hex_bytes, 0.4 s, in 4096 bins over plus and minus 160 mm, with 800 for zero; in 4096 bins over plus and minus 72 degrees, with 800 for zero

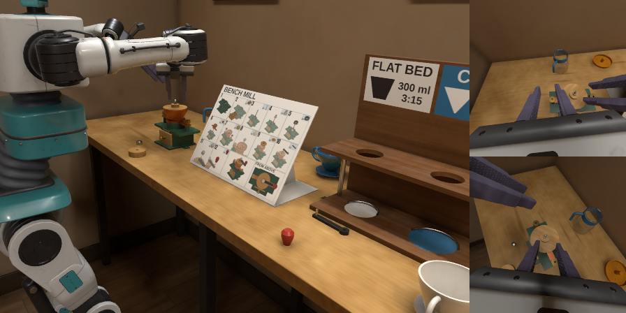R -212 287 1440, -6 83 55, 99 -1 11, 42. L -294 239 1535, 51 71 48, 68 0 -73, 38. Base. Camera 492, 1 34 94, 100 -3 0

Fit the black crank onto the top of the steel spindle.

41997D4B771C831952D0A800800800800800800B49800800800
